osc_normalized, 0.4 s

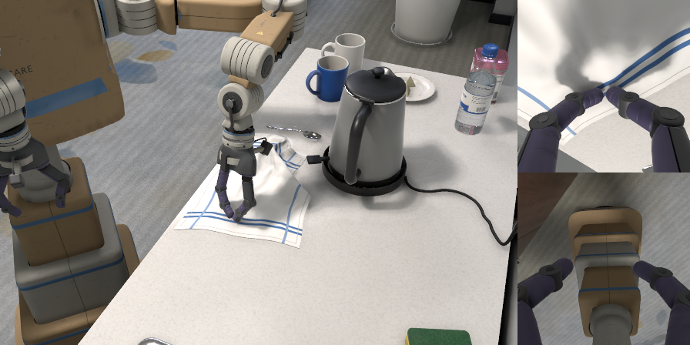R 282 10 1007, -1 0 -100, -9 -100 1, 59, tips 0 -38 146, 0 37 147. L 356 356 926, 24 -19 -95, 90 42 14, 2, tips 0 11 146, 0 -8 145. Camera 1088 138 1690, -71 26 -65, 36 93 -2

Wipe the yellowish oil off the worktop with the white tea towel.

[-0.001, 0.002, 0.000, 0.000, 0.000, 0.000, 0.06, 0.000, 0.000, 0.000, 0.000, 0.000, 0.000, 0.109, -0.074, -0.012, 0.000, 0.000, 0.000, 0.92, 0.000, 0.000, 0.000, 0.000, -0.006, -0.003]
